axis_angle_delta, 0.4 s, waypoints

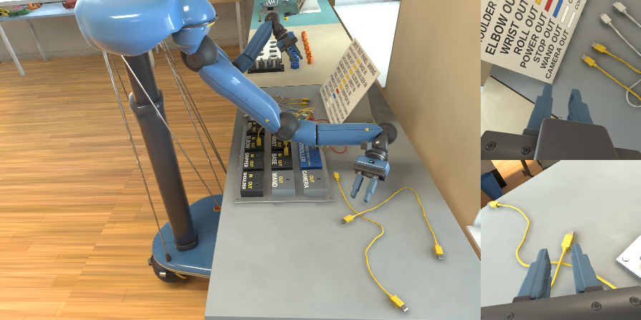R 452 -587 60, -66 -53 -53, -60 80 -7, 30. L 619 259 180, 37 -53 -76, -88 7 -48, 25. Base. Camera -54 -1239 807, 17 78 -60, 96 -28 -9

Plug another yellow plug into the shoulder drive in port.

right position: -4.9 -3.0 -4.1; rotation: 0.21 0.46 -0.86 8.5
left position: 0.0 0.1 0.0
base: 0.0 0.0 0.0
